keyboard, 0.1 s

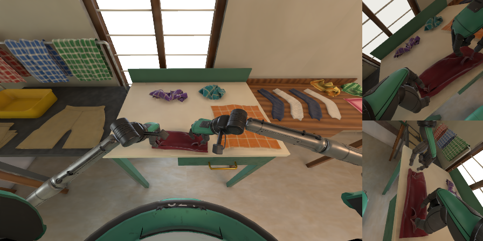R 76 480 284, 2 100 6, -87 -2 50, 17, tips 15 24 125, 15 69 126, 6 44 74, -10 40 66, -21 39 59. L -106 474 272, 9 99 -8, -14 -7 -99, 12, tips 15 -27 124, 15 -66 125, 7 -43 75, -10 -40 66, -22 -39 60. Base. Head 0 48. Camera 1393, 0 77 64, 100 0 0

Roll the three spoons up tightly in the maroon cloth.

R> a1 f1 i1 q4 l1
